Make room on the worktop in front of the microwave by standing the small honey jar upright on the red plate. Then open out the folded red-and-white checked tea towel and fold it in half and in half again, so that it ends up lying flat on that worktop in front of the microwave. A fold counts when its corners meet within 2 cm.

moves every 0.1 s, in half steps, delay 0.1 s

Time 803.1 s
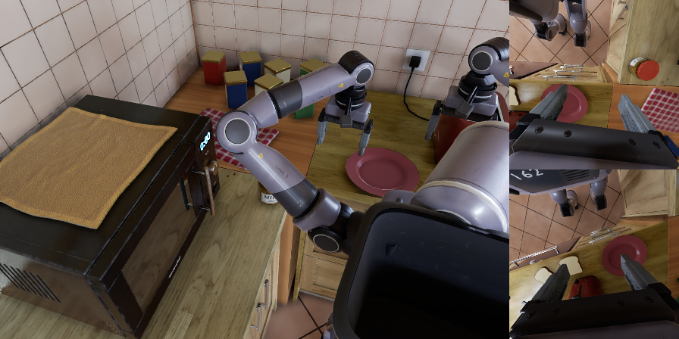C545 R609642412500600499410500543094e650601354 L548653422499600500410499543094e484618396

hold
R500498500
R500494500e500494500 L500502500e499496501
R500486500e500486500 Le496492504
R500480500e500478500 Le494488505
R500476500e500474500 L500502500e494486505
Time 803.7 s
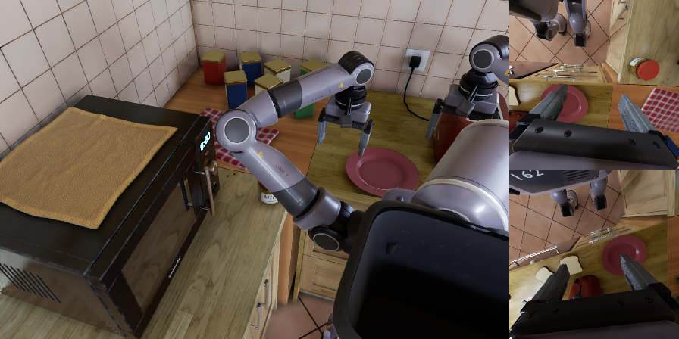C545 R609640412500600499410500543094e650598354 L548653422499600500410499543094e483617397

R500470500e500470500 Le493482507
R500466500e500464500 Le493480507
R500464500e500462500 Le491478508
R500462500e500462500 Le492478510
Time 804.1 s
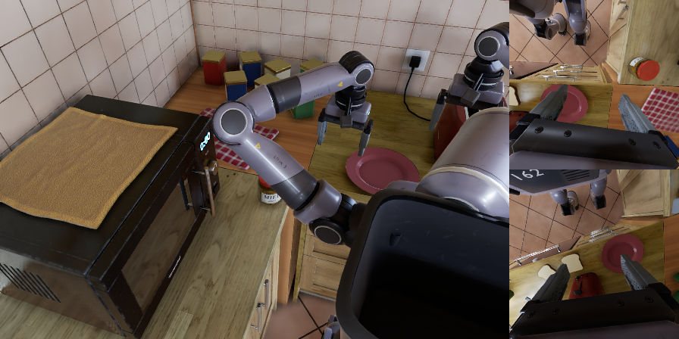C545 R609633412500600499410500543094e650591354 L548653422499600500410499543094e482612398

R500460500e500462500 Le492476510
R500460500e500460500 Le494476508
R500460500e500460500 Le494476508
R500464500e501460501 Le495476510
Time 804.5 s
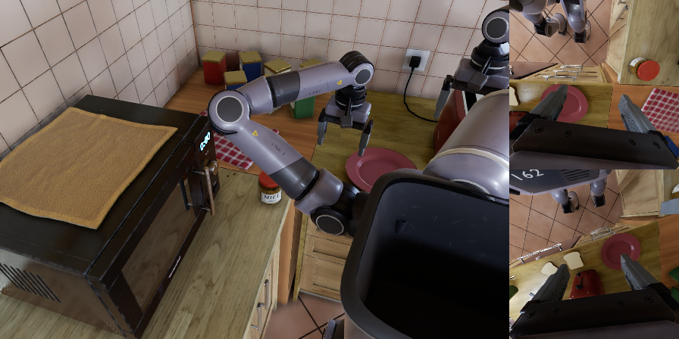C545 R609624412500600499410500543094e650582354 L548653422499600500410499543094e480607400

R500468500e501464501 Le495478510
R500472500e500472500 L501500499e498482507
R500476500e500478500 Le498486504
R500482500e500482500 L500498500e498490504
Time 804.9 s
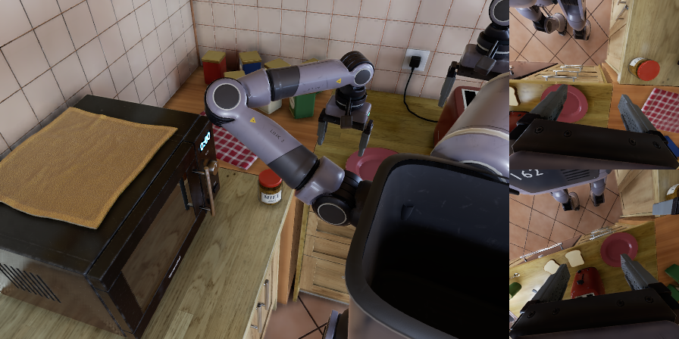C545 R609617412500600499410500543094e650575354 L548653422499600500410499543094e479603401

R500490500e500488500 Le500492503
R500496500
hold
hold
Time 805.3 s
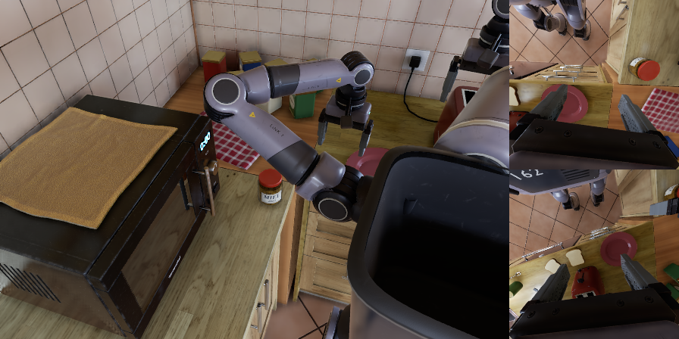C545 R609615412500600499410500543094e650574354 L548653422499600500410499543094e479602402

hold
L497500503
L494500505501498501500
L490502509501494501500e498496491
L484504512501492501500e495496486
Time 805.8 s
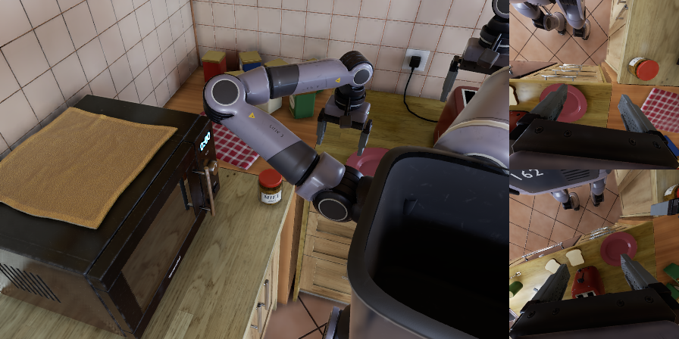C545 R609615412500600499410500543094e650574354 L547653423499600501409499541094e479602401

L479506513504492502500e492498483
L475508517504490502500e491500481
L469508520503488503500e490500480
L464508519504486504500e488502478
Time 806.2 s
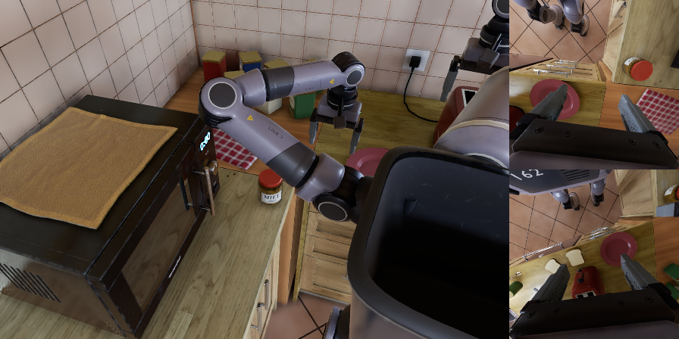C545 R609615412500600499410500543094e650574354 L542655427497600503406497534094e477602397

L461510519504486504500e487502474
L458514519503484503500e486506472
L454516520504484502500e485508471
L451518517504484502500e483510469
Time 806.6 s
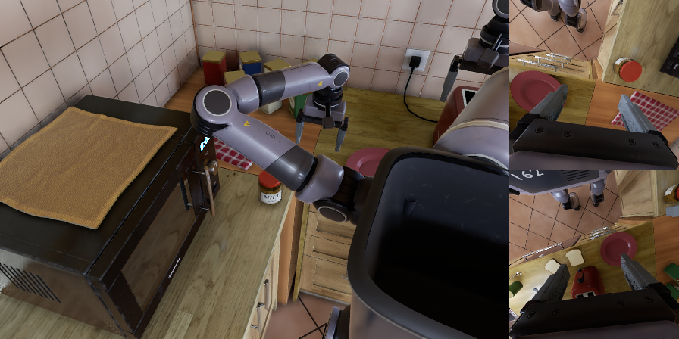C545 R609615412500600499410500543094e650574354 L532658431495600505403494523094e473604391

L448520514503482503500
L448522511501482501500
L449524509500484500500e483518467
L449528506500484500500e483524469
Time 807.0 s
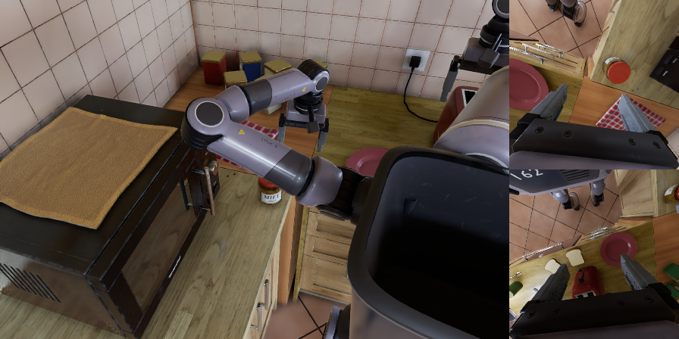C545 R610615412500600499410500543094e650574354 L521663434494600506401494510094e470607384

L450532502500484500500e485524471
L455532498499486499500e485526471
L461534495499486499500e486528475
L466536495499488499500e487530479
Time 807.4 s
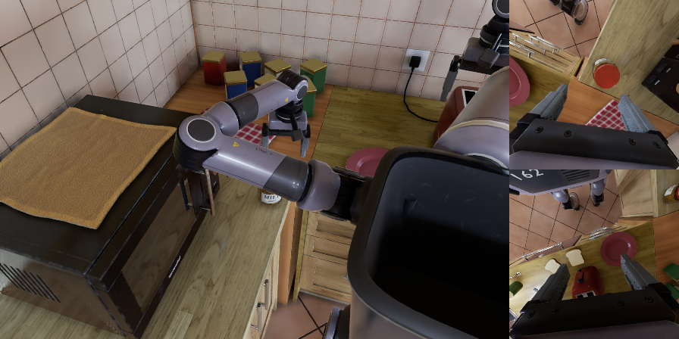C545 R609615412500600499410500543094e650574354 L511670434496600505400496498094e466613377

L471534494497490497500e490530482
L473532494496492498500e491524484
L478532493496492498500e491522484
L482530492497494497500e494524487
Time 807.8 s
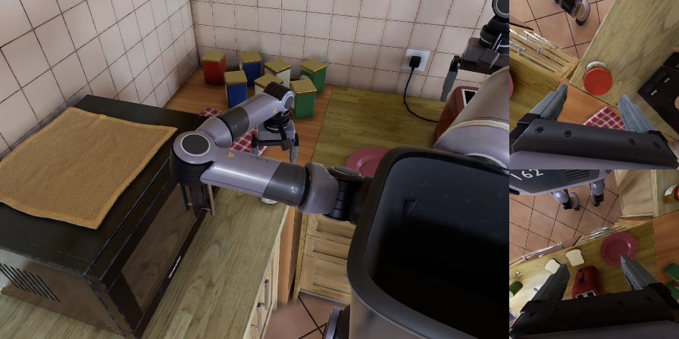C545 R609615412500600499410500543094e650574354 L505677433498600502400498491094e464619374

L488526492497496497500e494520487
L490520495497496497500e496518493
L493516495e496516493
L496512496e497510494
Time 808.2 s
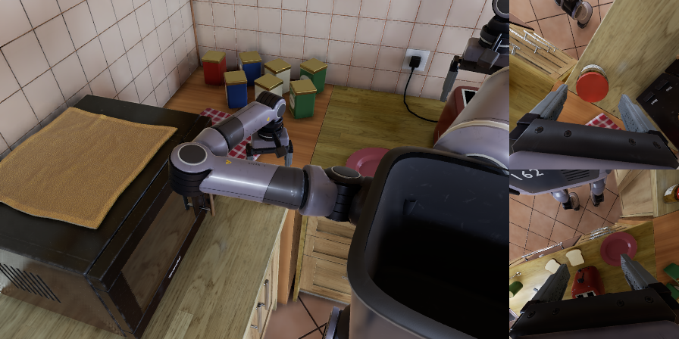C545 R609615412500600499410500543094e650574354 L503682432500600500401500488094e463623372

L497506497
L500502500
hold
hold
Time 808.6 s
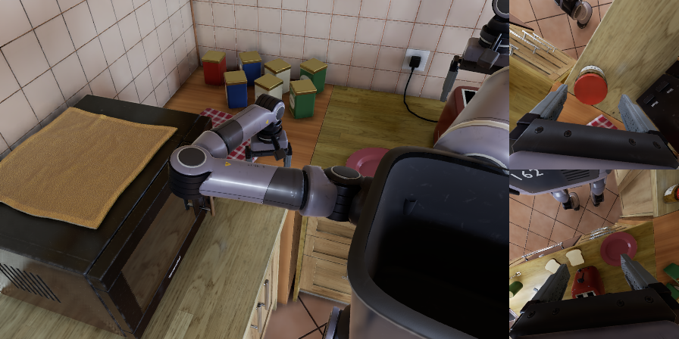C545 R609615412500600499410500543094e650574354 L503683431500600500401500488094e463624371

hold
L501506501499498499500
L503516503
L504528504
L507538505
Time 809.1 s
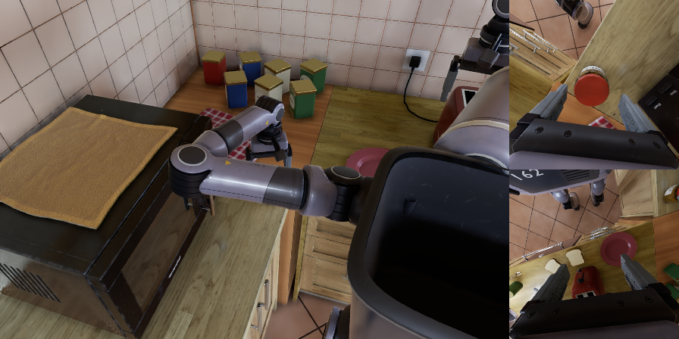C545 R609615412500600499410500543094e650574354 L503686432501600500401500487094e463624373

L507546505
L504552504
L501552501
L500550500
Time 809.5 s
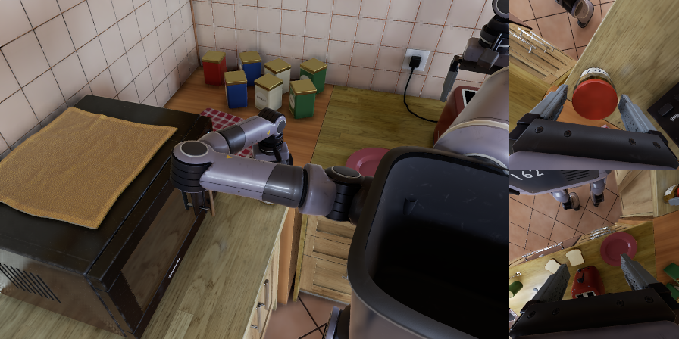C545 R609615412500600499410500543094e650574354 L504697433501600500401501487094e463624377

L500544500
L500536500
L500526500
L500516500
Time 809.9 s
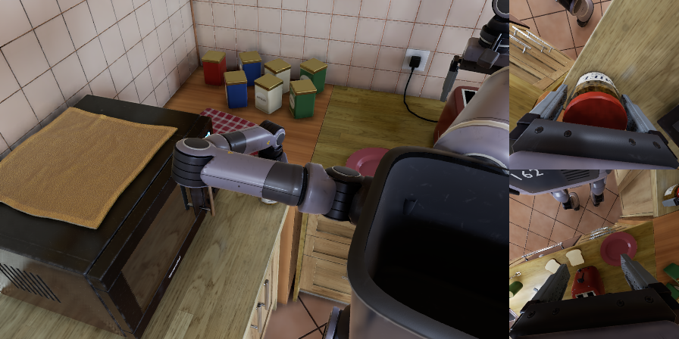C545 R609615412500600499410500543094e650574354 L504706433501600500401501487094e464625380

hold
L499502499
L500500500499500501460
L500500500499500501460
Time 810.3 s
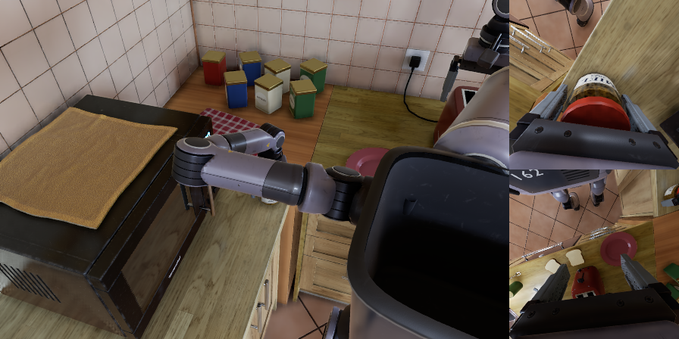C545 R609615412500600499410500543094e650574354 L504707433500600499401500487094e464625380

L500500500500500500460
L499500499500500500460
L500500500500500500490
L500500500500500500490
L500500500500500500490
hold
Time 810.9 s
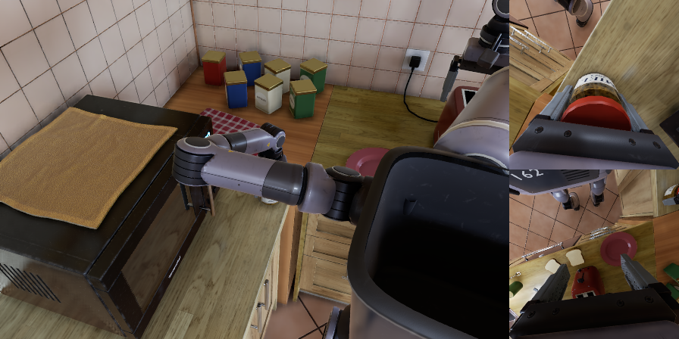C545 R609615412500600499410500543094e650574354 L504707433500600499401500487077e464625380

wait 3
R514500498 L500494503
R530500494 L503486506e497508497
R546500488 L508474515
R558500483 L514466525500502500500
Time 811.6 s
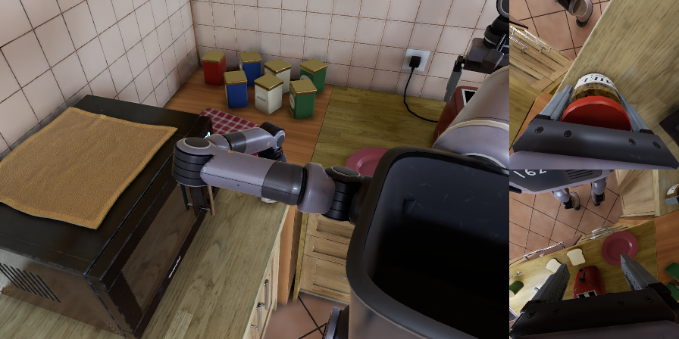C545 R614615411500600499410500543094e655573352 L505705434500600499401500487077e464626381

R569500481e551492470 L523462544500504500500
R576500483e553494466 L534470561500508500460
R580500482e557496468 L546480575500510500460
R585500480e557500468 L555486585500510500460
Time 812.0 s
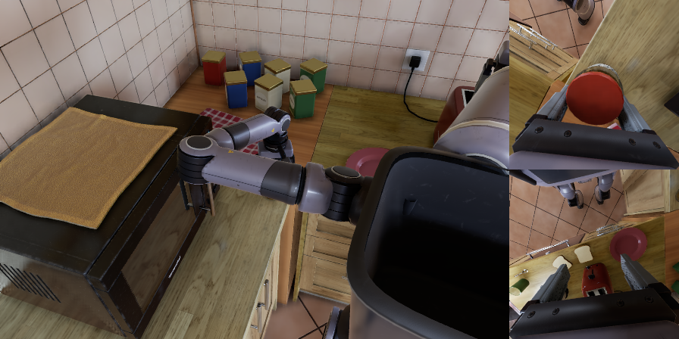C545 R629615407500600499410500543094e667571345 L510698445500600499400500492083e466632393

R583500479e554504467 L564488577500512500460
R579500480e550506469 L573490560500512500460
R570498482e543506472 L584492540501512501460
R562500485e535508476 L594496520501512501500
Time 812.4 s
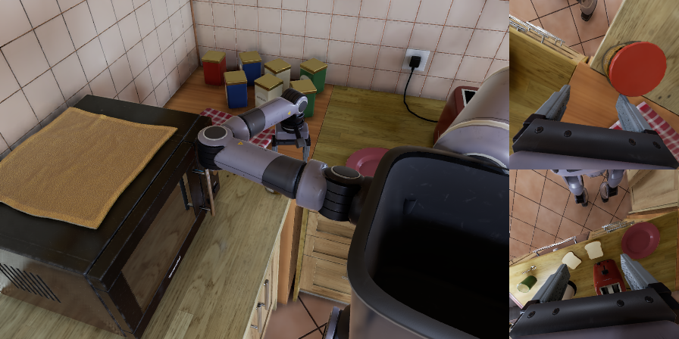C545 R647615403500600499410500543094e679573338 L525695460500600499400500500077e475640411

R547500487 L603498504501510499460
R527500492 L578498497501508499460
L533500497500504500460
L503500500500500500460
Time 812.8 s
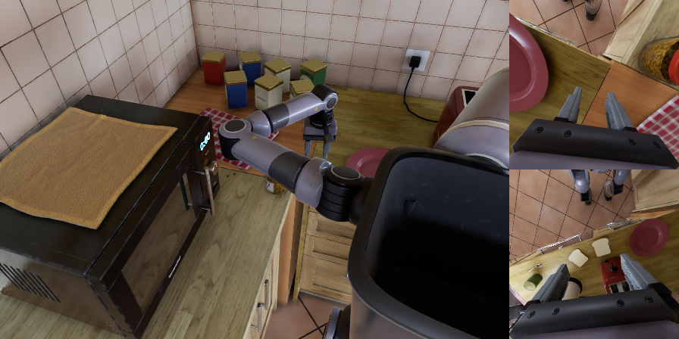C545 R656615401500600499410500543094e683574336 L543695461500600500400500507038e483644421

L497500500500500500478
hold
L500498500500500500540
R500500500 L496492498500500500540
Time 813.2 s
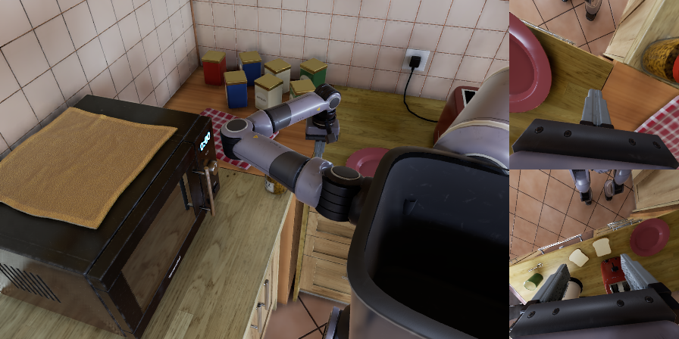C545 R656615401500600499410500543094e683574336 L543695461500600500400500507000e483644421

L488484495500500500540
L475472490500498500540
L463462485497498500540
L446464476494498500540
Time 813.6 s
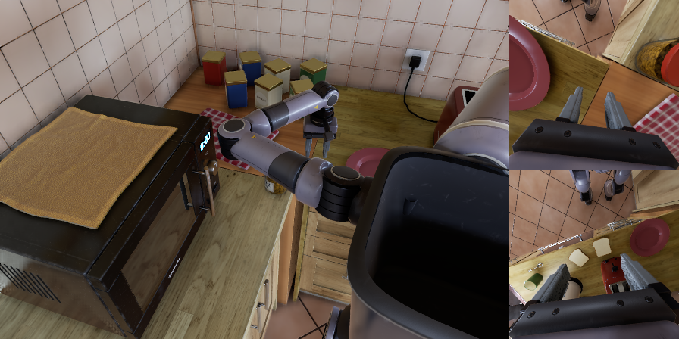C545 R656615401500600499410500543094e683574336 L539690459500600499400500507056e480641417

L434472471492494500523
L421484466487492501500
L418496463484492501500
L423502465486490499500
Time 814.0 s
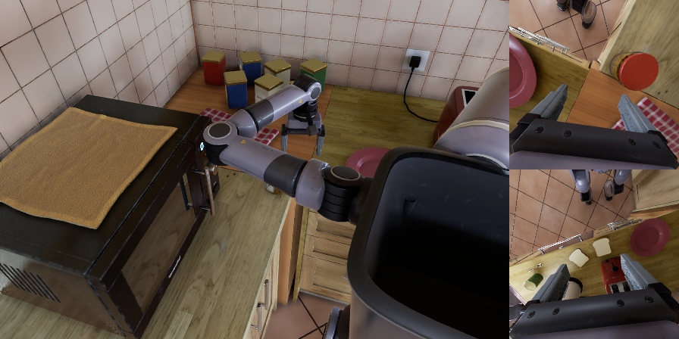C545 R656615401500600499410500543094e683574336 L523685453500600492400500502094e471637405

L432502470486492499500
L452502479490494501500
L471502489494496503500
L486500494
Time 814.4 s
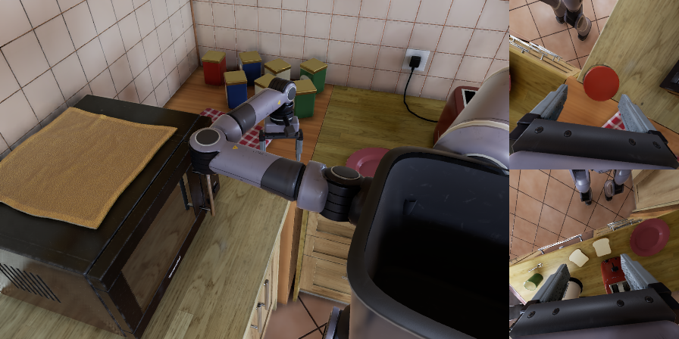C545 R655615401500600499410500543094e683574336 L511685447501599484400500497094e468634398

hold
hold
hold
L500506497
L499514496
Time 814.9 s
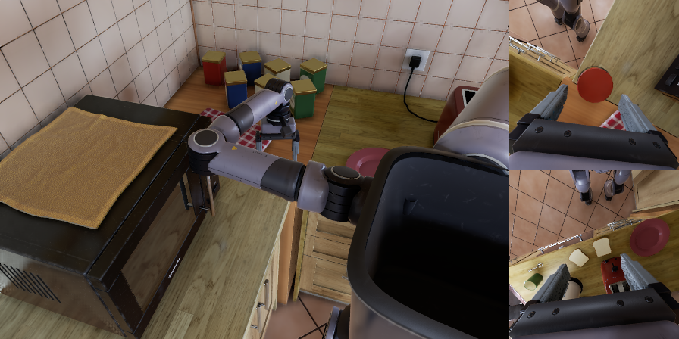C545 R655615401500600499410500543094e683574336 L509685446500599483400500496094e467633397

L499526493
L498538491
L498544489
L498548489
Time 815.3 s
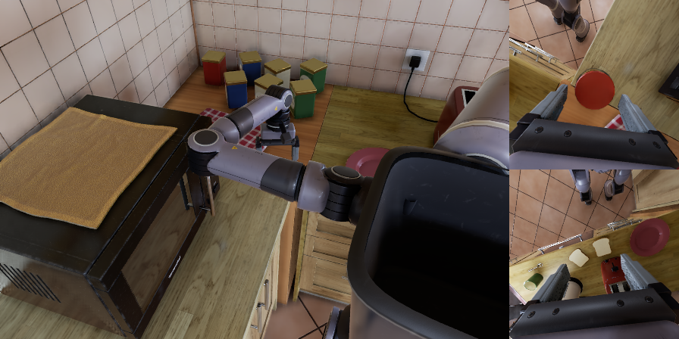C545 R656615401500600499410500543094e683574336 L509692445500599483400500496094e467633396

L499548490
L499548490
L499542493
L500534494
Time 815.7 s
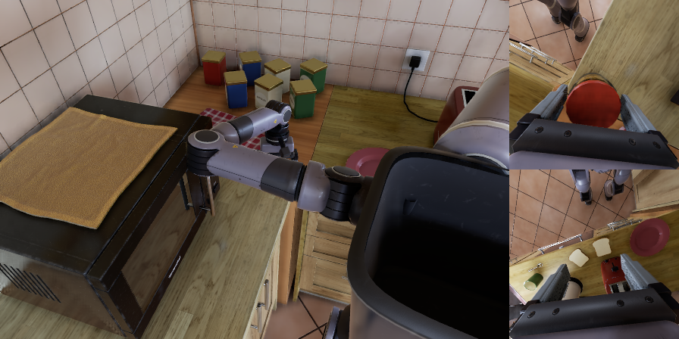C545 R656615401500600499410500543094e683574336 L509703442500598483400499496094e467633396

L500524494
L500516497
hold
L500502500
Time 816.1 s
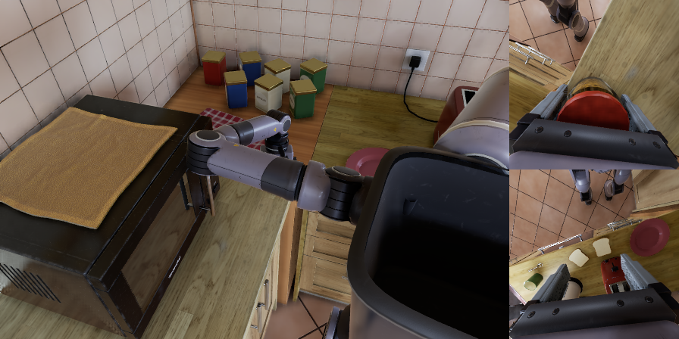C545 R656615401500600499410500543094e683574336 L509707442500599483400500496094e467633396

L499500499500500500460
L499500499500500500460
L500500500499500499460
hold
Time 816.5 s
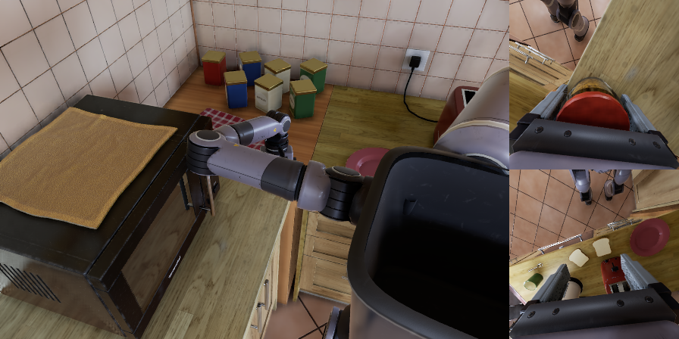C545 R656615401500600499410500543094e683574336 L509707441501599483400500496086e467633396

L500502500500500500460
L500502500501500501490
L500500500500500500490
L500500500500500500490
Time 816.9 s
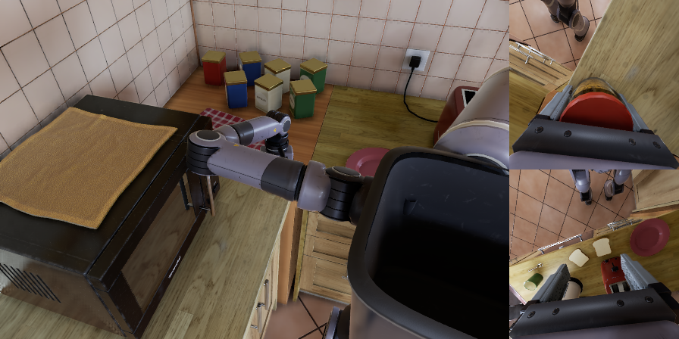C545 R655615401500600499410500543094e683574336 L509707442501599483400500496077e467633396

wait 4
L501494501
L503488506
L509476516
L516466526500502500500
